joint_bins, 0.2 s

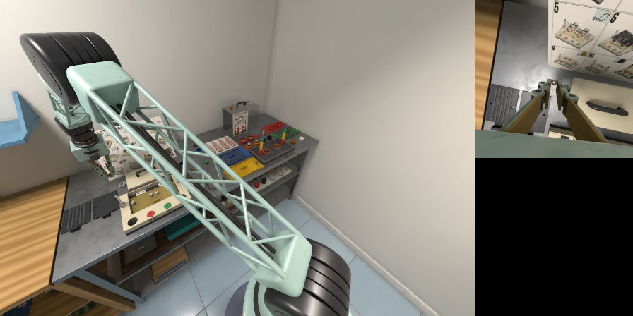R joints -23 55 72 0 43 20, 979 395 101, 18 7 -98, 5 -100 -7, 15. Torso joints 154. Base. Camera 49 161 743, 63 -44 -64, -57 -82 0

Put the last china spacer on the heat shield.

130 118 150 116 125 184 16 128 128 128 128
